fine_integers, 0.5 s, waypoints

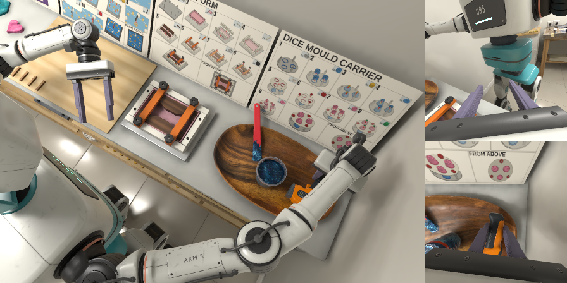R 599 -509 70, 6 -3 -100, 3 -100 3, 40. L 292 142 146, -64 -65 -40, -69 72 -7, 75. Base. Camera 239 -361 962, 25 21 -94, 64 -77 0
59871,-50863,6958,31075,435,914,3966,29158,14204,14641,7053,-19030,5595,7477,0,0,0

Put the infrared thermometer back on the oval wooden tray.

59698,-50639,3613,31109,395,953,2965,29125,14218,14643,7051,-19028,5596,7477,-1,-1,-1
